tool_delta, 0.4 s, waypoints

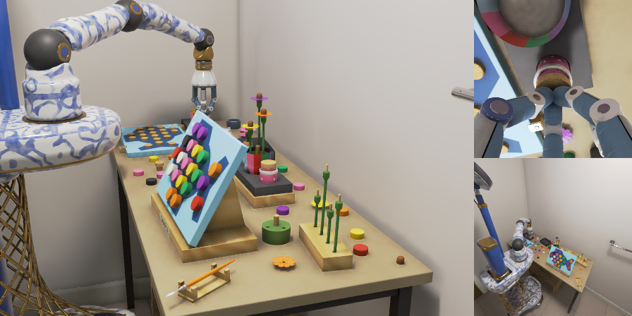R -119 439 1938, -1 100 -1, 86 0 -51, 0, tips 0 -8 148, 7 4 148, -6 4 148. Base. Camera 535, 0 30 95, 100 1 0

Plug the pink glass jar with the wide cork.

R501500517500500500501t500514492i481490488m519489488 B500500500
